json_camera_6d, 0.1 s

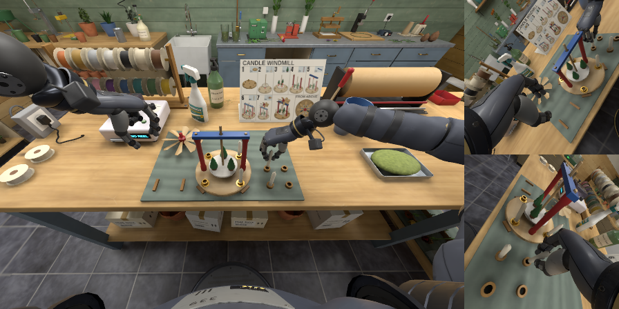R 141 9 572, 0 66 75, -97 -19 17, 6, tips 15 35 124, 24 58 125, 7 55 125, -10 41 61, -21 40 55. L -220 -44 389, 0 66 75, -45 67 -59, 39, tips 15 -20 125, 24 -74 125, 6 -74 126, -10 -40 66, -22 -39 60. Base. Head -3 49. Camera 523, 0 -66 -75
{"right": {"position": [0.141, 0.009, 0.572], "rotation": [-0.257, 0.723, -0.641, -0.966, -0.195, 0.167], "gripper": 0.006, "thumb": [0.015, 0.035, 0.124], "index": [0.024, 0.058, 0.125], "middle": [0.007, 0.055, 0.125], "ring": [-0.010, 0.041, 0.061], "little": [-0.021, 0.040, 0.055]}, "left": {"position": [-0.220, -0.044, 0.389], "rotation": [0.892, 0.341, -0.296, -0.451, 0.668, -0.592], "gripper": 0.039, "thumb": [0.015, -0.020, 0.125], "index": [0.024, -0.074, 0.125], "middle": [0.006, -0.074, 0.126], "ring": [-0.010, -0.040, 0.066], "little": [-0.022, -0.039, 0.060]}, "base": [0.000, 0.000, 0.000], "head": [-0.050, 0.849]}

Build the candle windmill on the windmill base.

{"right": {"position": [0.128, -0.017, 0.575], "rotation": [-0.207, 0.732, -0.649, -0.978, -0.158, 0.134], "gripper": 0.000, "thumb": [0.016, 0.043, 0.122], "index": [0.023, 0.054, 0.124], "middle": [0.006, 0.052, 0.123], "ring": [-0.010, 0.041, 0.058], "little": [-0.021, 0.041, 0.053]}, "left": {"position": [-0.220, -0.044, 0.390], "rotation": [0.892, 0.341, -0.296, -0.451, 0.668, -0.592], "gripper": 0.039, "thumb": [0.015, -0.019, 0.125], "index": [0.024, -0.073, 0.125], "middle": [0.006, -0.073, 0.126], "ring": [-0.010, -0.040, 0.066], "little": [-0.021, -0.039, 0.059]}, "base": [0.000, 0.000, 0.000], "head": [-0.052, 0.848]}
